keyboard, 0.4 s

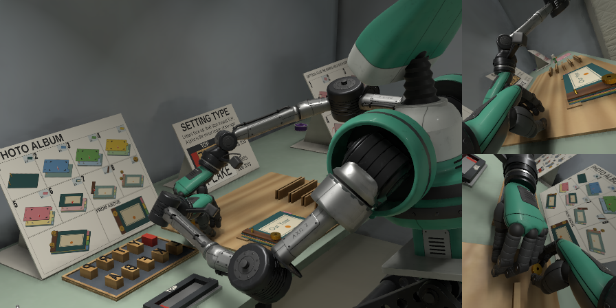R -101 721 1682, 0 100 0, -91 0 -42, 18, tips 15 31 124, 24 63 125, 6 64 125, -10 40 61, -21 40 55. L -42 716 1623, 32 86 39, -27 48 -83, 12, tips 15 -34 124, 21 -61 126, 4 -61 125, -12 -61 122, -28 -64 109. Base. Camera 1522, 0 31 95, 100 0 0

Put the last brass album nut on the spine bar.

R> d8 r22 w7 q6 x14 thumb -1 -4 1 index 0 1 1 middle 0 3 0 ring 0 1 -3 little 0 1 -3 L> z18
